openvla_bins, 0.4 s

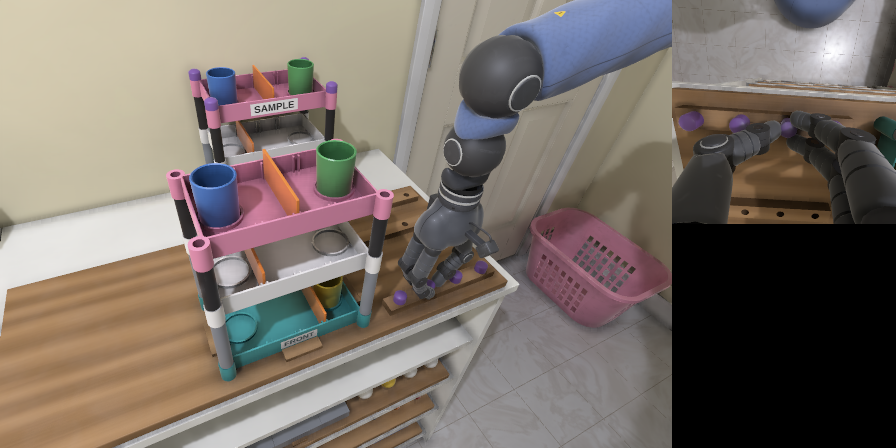R 168 98 700, -5 75 66, -90 26 -36, 7, tips 0 -14 176, 15 16 178, -15 14 177. Base. Camera 577, 6 -75 -66

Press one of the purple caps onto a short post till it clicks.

130 101 104 128 128 128 0 128 132 126 128 124 126 128 125 126 128 128 128
